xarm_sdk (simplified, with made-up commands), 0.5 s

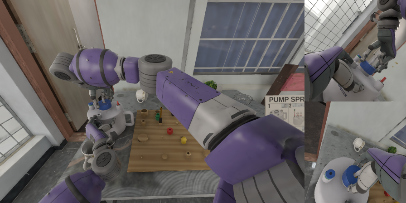R 664 -236 173, 0 0 -100, 28 -96 0, 55, tips 13 12 124, 24 81 125, 6 83 125, -10 43 56. L 594 -200 132, 61 -78 -13, -79 -58 -20, 38, tips 15 -12 125, 16 -86 126, 6 -44 72, -10 -40 64. Base. Head -48 31. Camera 181 -67 445, 58 -64 -51, -74 -67 0
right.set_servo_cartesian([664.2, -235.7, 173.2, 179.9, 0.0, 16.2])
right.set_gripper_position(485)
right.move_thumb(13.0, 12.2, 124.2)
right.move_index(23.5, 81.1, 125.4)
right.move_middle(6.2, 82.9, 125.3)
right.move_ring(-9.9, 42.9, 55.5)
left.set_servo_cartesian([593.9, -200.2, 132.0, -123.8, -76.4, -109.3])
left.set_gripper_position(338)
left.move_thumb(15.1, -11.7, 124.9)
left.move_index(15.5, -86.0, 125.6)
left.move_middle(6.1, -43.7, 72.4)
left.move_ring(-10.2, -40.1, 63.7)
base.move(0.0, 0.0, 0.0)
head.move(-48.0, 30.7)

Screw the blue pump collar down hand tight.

right.set_servo_cartesian([664.9, -235.0, 172.2, 179.9, 0.1, 8.0])
right.set_gripper_position(351)
right.move_thumb(22.3, 44.9, 117.2)
right.move_index(21.5, 64.2, 122.7)
right.move_middle(5.9, 65.9, 121.4)
right.move_ring(-9.9, 42.4, 55.9)
left.set_servo_cartesian([593.8, -201.1, 130.4, -125.1, -76.6, -108.0])
left.set_gripper_position(205)
left.move_thumb(15.4, -15.9, 124.7)
left.move_index(15.0, -78.6, 125.5)
left.move_middle(6.1, -43.7, 66.6)
left.move_ring(-10.2, -41.1, 58.5)
base.move(0.0, -0.1, 0.0)
head.move(-47.9, 30.7)
